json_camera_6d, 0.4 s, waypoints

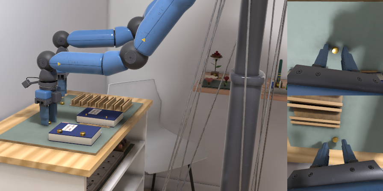R -345 -14 1778, -4 96 27, 2 27 -96, 36. L -350 92 1552, -4 96 27, 43 -23 87, 36. Base. Camera 1412, 4 -96 -27
{"right": {"position": [-0.345, -0.014, 1.778], "rotation": [0.999, 0.037, 0.030, 0.019, 0.271, -0.963], "gripper": 0.036}, "left": {"position": [-0.350, 0.092, 1.552], "rotation": [-0.903, -0.154, 0.401, 0.427, -0.229, 0.875], "gripper": 0.036}, "base": [0.000, 0.000, 0.000]}

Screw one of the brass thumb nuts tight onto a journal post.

{"right": {"position": [-0.345, -0.014, 1.778], "rotation": [0.999, 0.037, 0.030, 0.019, 0.270, -0.963], "gripper": 0.036}, "left": {"position": [-0.351, 0.092, 1.552], "rotation": [-0.903, -0.155, 0.400, 0.427, -0.229, 0.875], "gripper": 0.000}, "base": [0.000, 0.000, 0.000]}
